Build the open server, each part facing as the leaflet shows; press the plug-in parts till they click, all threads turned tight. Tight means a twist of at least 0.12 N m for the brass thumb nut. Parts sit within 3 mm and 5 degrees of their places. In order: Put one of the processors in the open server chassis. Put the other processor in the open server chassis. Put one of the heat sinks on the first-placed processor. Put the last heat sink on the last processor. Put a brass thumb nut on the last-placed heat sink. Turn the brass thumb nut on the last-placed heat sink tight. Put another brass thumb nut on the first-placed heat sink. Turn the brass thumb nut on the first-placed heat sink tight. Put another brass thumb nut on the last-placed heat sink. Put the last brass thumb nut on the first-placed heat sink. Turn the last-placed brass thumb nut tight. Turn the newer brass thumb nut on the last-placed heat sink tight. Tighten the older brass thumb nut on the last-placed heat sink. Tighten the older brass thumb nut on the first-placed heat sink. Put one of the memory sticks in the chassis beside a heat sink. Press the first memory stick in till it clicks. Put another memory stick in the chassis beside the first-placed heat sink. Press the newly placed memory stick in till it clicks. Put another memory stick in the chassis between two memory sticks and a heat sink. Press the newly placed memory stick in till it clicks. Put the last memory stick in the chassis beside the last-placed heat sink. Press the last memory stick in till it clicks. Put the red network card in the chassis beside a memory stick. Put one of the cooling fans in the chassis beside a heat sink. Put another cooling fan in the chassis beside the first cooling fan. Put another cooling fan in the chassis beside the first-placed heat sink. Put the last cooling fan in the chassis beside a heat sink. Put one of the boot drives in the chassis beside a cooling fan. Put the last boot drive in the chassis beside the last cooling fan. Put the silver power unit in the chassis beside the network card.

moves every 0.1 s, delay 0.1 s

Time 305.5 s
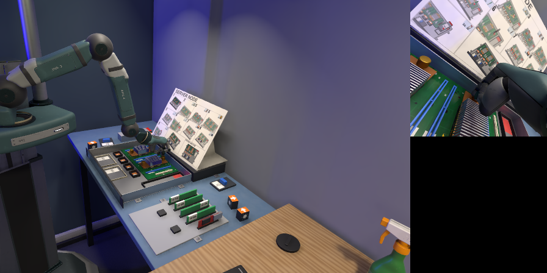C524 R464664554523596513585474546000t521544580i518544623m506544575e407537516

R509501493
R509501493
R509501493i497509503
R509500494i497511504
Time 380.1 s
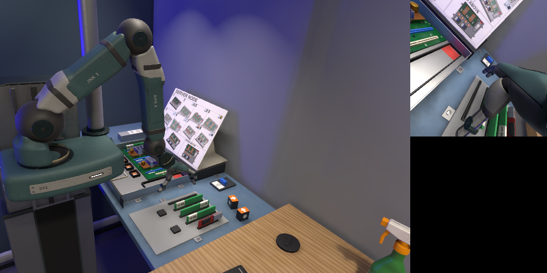C524 R493661478502600493582502557096t515471613i522622613m504623615e455520455

R529507479498502495500
R523506483498501496500
R513503490
hold
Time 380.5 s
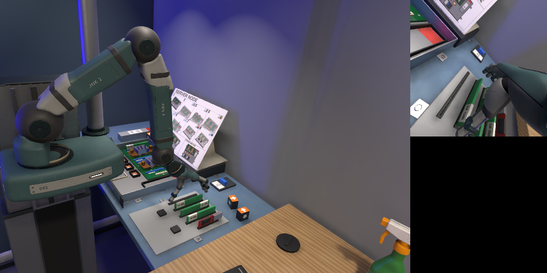C524 R500663472506599490583500556096t515471613i522622613m504623615e460524451

hold
R500500499500500500500
hold
hold
hold
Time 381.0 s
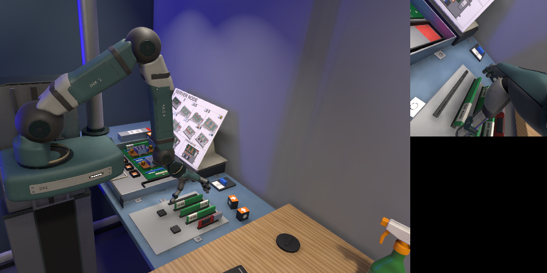C524 R500663472506599490583500556096t515471613i522622613m504623615e460524451

R501500497
R501501495499500499500
R501501496
R500502498
R500508499
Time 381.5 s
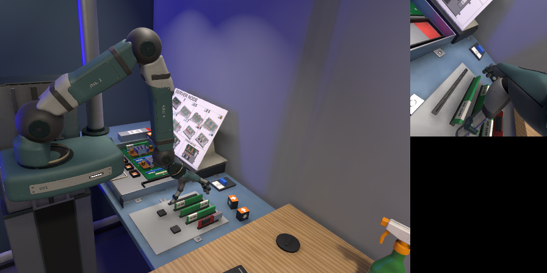C524 R501663471507599490583500556096t515471613i522622613m504623615e461524450

R500512500
R500509500
hold
hold
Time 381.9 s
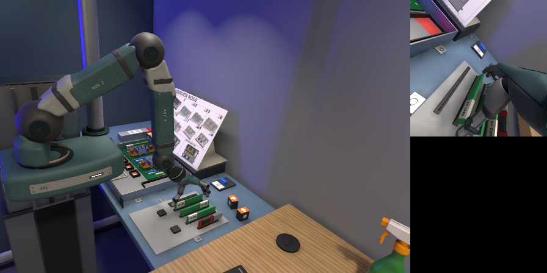C524 R501667471507599490583500556096t515471613i522622613m504623615e463527451

hold
Rt500505503i499490507m500495504
hold
Ri500495504m500495504
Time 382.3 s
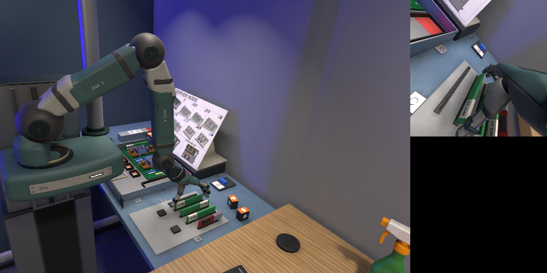C524 R501667471507599490583500556096t515473614i521618617m504620617e463527451

Rt500498499i500501499m500495504
Rt500501500i500495502m500499500
Rt501507503i500490504m500498499
Rt501514506i500487505m500497499
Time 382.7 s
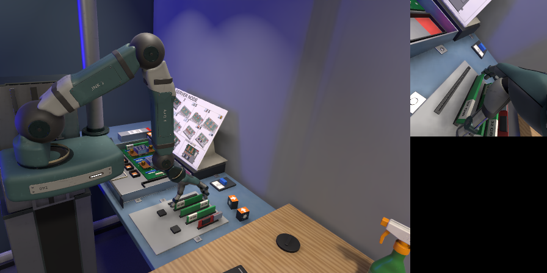C524 R501667471507599490583500556096t515473614i521617618m504616620e463527451

Rt500514506i499487505m500496501
Rt500514506i499485506m500496502
hold
Rm500498501
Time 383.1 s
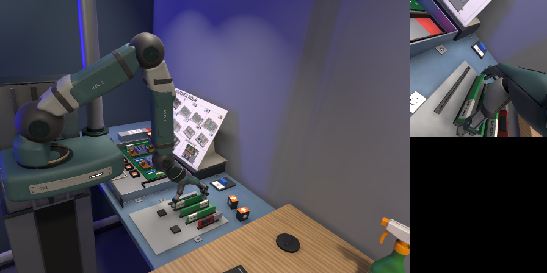C524 R501666470507599490583500556096t515477617i521617618m504611621e463527451

Ri499484506
R501500500
R501497500
R501490500
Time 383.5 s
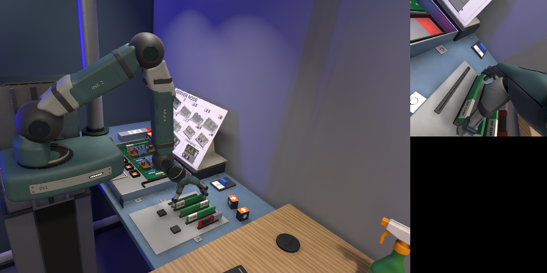C524 R501666471507599490583500556096t515477617i521617618m504610621e462526451

R500480500
R500472499t500511503i499483506
R499470499
R500477500
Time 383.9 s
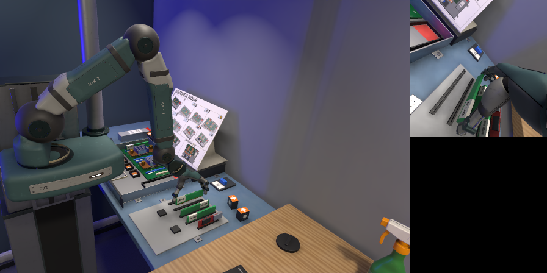C524 R501656470507599490583500556096t515478617i521617618m504610621e456518448

R500489500
hold
hold
Rt499508503
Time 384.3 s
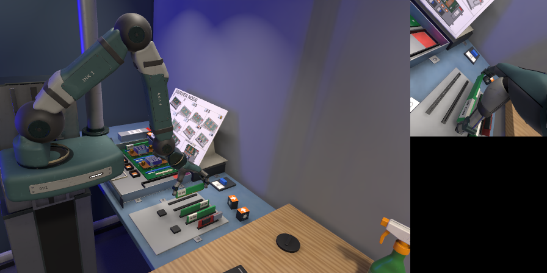C524 R501653470507599489583500556096t515479617i521618618m504610621e454515447

hold
hold
hold
Ri499481507 B498500500
B491500501
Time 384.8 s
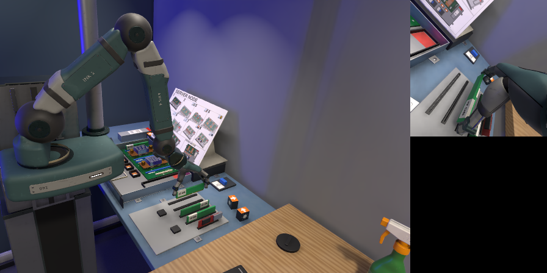C524 R501653471507599490583500556096t515478617i521617618m504610621e454515447

B480500501
B469500502
B460500502
B451500503
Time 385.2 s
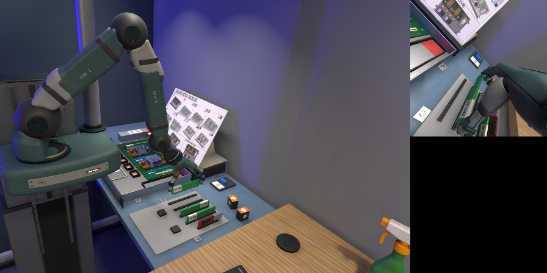C524 R492653483507599490583500556096t515478617i521617618m504610621e447515457

Rt500508502 B444500503
B439500504
B435500504
B433500504
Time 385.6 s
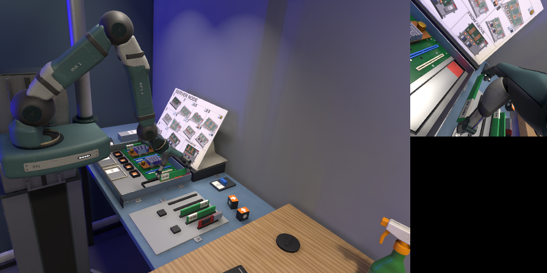C524 R478653502507599490582500557096t516479617i521618618m504610621e431515478

Rt499506502 B432500504
B433500504
Rt499505502 B435500504
B440500504
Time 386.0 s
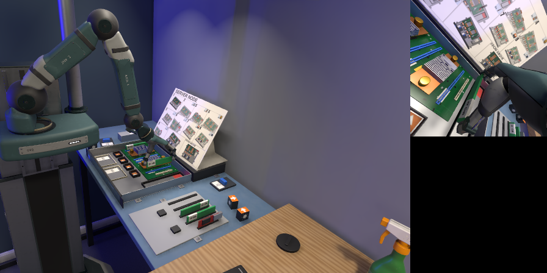C524 R460653527508599490582500558096t515478617i521617618m504610621e413515502

B446500503
B453500503
B462500502
B471500502
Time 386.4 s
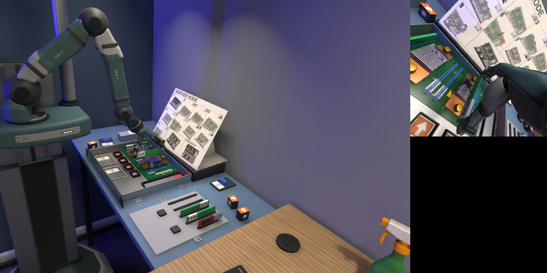C524 R447653544508599490581500559096t515477617i521617618m504610621e401515519

B481500501
hold
hold
hold
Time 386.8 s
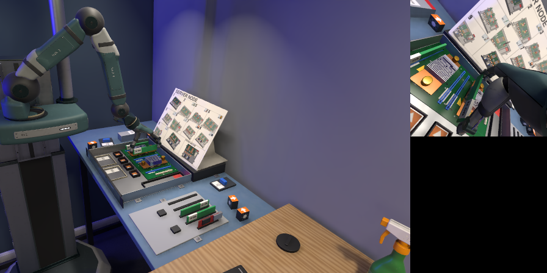C524 R444653548508599490581500559096t515477617i521617618m504610621e398515523

Rt499505502i500480507
hold
hold
hold
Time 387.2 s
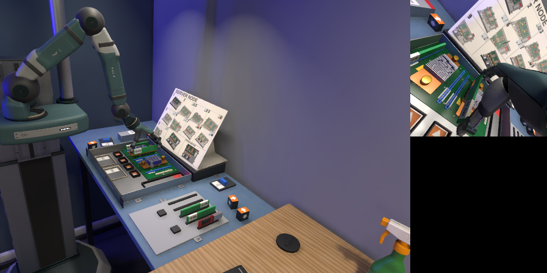C524 R444653548508599490581500559096t514477617i523616619m504610621e398515522

hold
Rt500506502i498481506m500501500
hold
R500501501t501506502
R498506509502501501500
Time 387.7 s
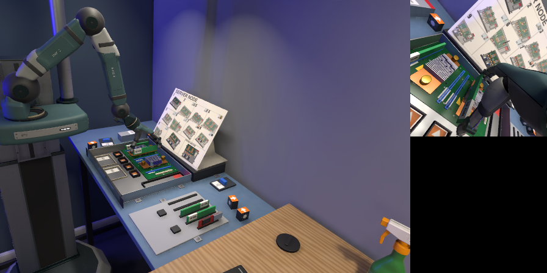C524 R444653548508599490581500559096t515477617i522616619m504610621e398516523

R495513519503501503500
R493517524504501504500
R494517525504502503500
R495511516503501502500
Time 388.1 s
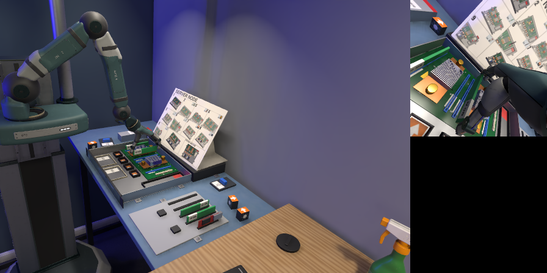C524 R442659556503600494582501557096t516477617i522616619m504611621e400521529

hold
hold
hold
R500500501
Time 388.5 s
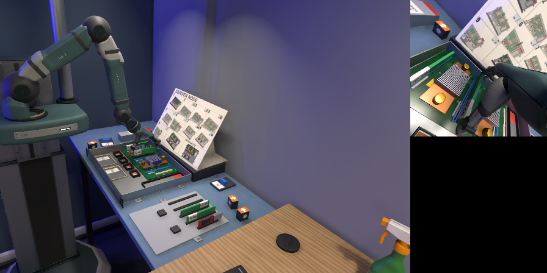C524 R441661558502600496582500557096t516477617i522616619m504611621e400522530

Rt498507502
hold
hold
hold
R502500500
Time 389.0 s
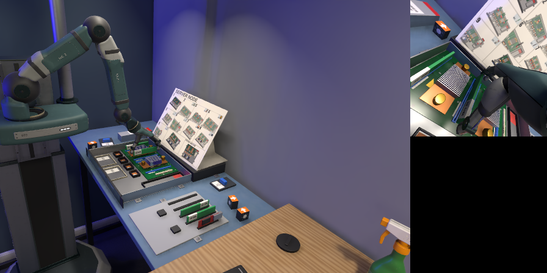C524 R441661559502600496582500557096t515477617i522617619m504611621e400522530

R504501500501501499500
hold
R501501500
R500503500
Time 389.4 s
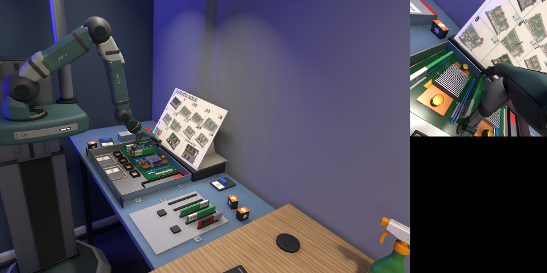C524 R442661559503600497583499556096t515477617i522617619m504611621e401523530

R500506500
R500507500
R500507500
R500506500499500501500
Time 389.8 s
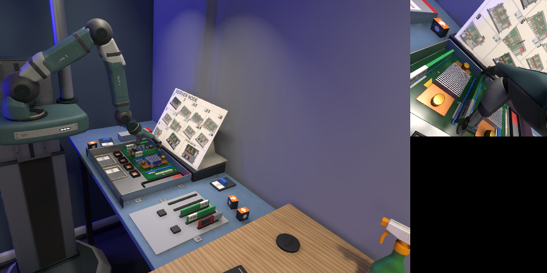C524 R442664559503600497583499556096t515477617i522617619m504611621e403526531

R500505500499500502500
R501504501497500504500
R502504501496500507500
R501504501496500505500
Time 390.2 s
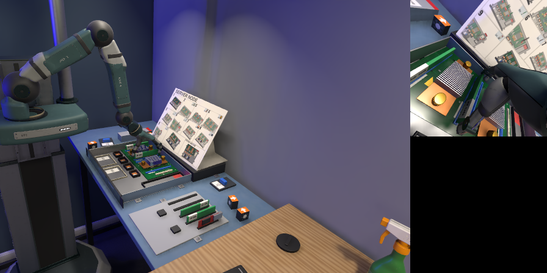C524 R443665559499600494583504556096t515477617i521617618m504611621e403526531

Ri499479507m500499500
R500503500499500501500i499478507
hold
hold
hold
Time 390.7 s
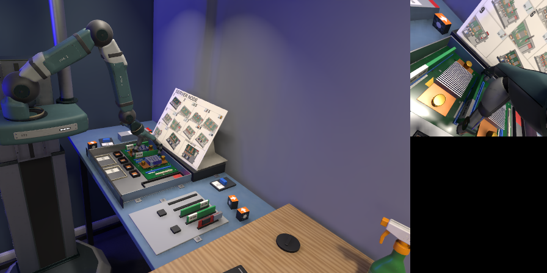C524 R443665559496600493582507556096t515477617i521617618m504610621e403526531

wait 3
Rt499504502i500489504
Rt501500500i500500501
Rt500498499i500502499m500502499
Rt500496498i500503498m500505497
Rt503495497i500502498m500505497
Rt501497498i500502498
Rt498499498m500504498
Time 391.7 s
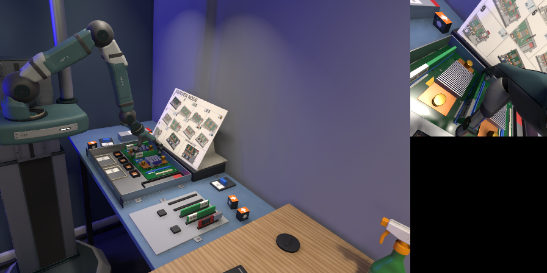C524 R443666559495600492582508556096t517472615i521621616m504613619e403526531

R501500500t498501500i500501498
R501493500t499501500m500504498
R501481500
R493476496501501500500
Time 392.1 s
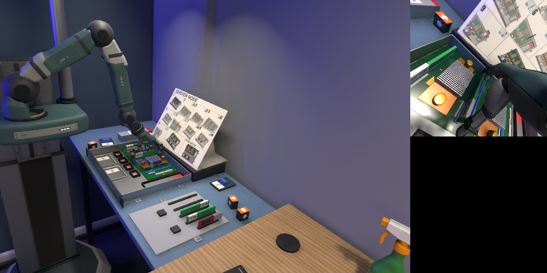C524 R443662559495600492582508556096t515472614i521621614m504616617e401523530

R479482487502503501500m500500501
R471492481502504501500m500502500
R472501480502504501500i500499501m500503499
R479505486502503501500t500501500m500503499
